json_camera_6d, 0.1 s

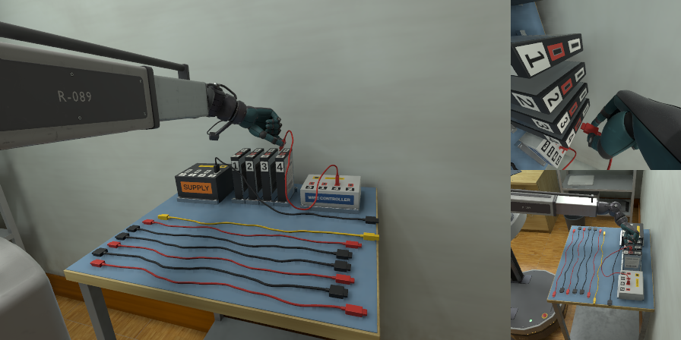R 72 -80 870, 76 63 -13, 41 -31 86, 0, tips 12 36 122, 16 62 122, 7 33 70, -8 29 64, -17 30 57. Base. Camera 386, -9 -95 -31
{"arm": {"position": [0.072, -0.080, 0.870], "rotation": [-0.501, 0.708, 0.498, 0.411, -0.312, 0.857], "gripper": 0.000, "thumb": [0.012, 0.036, 0.122], "index": [0.016, 0.062, 0.122], "middle": [0.007, 0.033, 0.070], "ring": [-0.008, 0.029, 0.064], "little": [-0.017, 0.030, 0.057]}, "base": [0.000, 0.000, 0.000]}

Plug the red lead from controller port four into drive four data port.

{"arm": {"position": [0.073, -0.075, 0.872], "rotation": [-0.499, 0.706, 0.503, 0.419, -0.312, 0.853], "gripper": 0.000, "thumb": [0.016, 0.054, 0.115], "index": [0.018, 0.046, 0.118], "middle": [0.007, 0.033, 0.070], "ring": [-0.008, 0.029, 0.063], "little": [-0.017, 0.031, 0.057]}, "base": [0.000, 0.000, 0.000]}
